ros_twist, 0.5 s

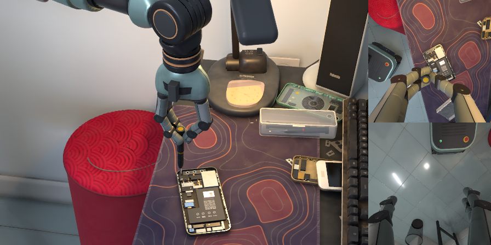R 433 -237 65, 0 0 -100, 0 100 0, 126, tips 0 -75 146, 12 74 147, -12 74 147. L 479 575 133, 0 0 -100, 85 53 0, 0, tips 0 6 145, 12 -6 146, -12 -5 146. Camera 1127 124 826, -63 44 -65, 58 81 -1

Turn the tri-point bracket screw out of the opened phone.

right_twist: {linear: {x: 0.000, y: 0.000, z: 0.000}, angular: {x: 0.00, y: 0.00, z: 0.00}}
right_gripper: {position: 0.126}
right_thumb: {thumb_x: 0.000, thumb_y: 0.000, thumb_z: 0.000}
right_index: {index_x: 0.000, index_y: 0.000, index_z: 0.000}
right_middle: {middle_x: 0.000, middle_y: 0.000, middle_z: 0.000}
left_twist: {linear: {x: 0.004, y: 0.006, z: -0.015}, angular: {x: 0.00, y: 0.00, z: 0.02}}
left_gripper: {position: 0.000}
left_thumb: {thumb_x: 0.000, thumb_y: 0.000, thumb_z: 0.000}
left_index: {index_x: 0.000, index_y: 0.000, index_z: 0.000}
left_middle: {middle_x: 0.000, middle_y: 0.000, middle_z: 0.000}
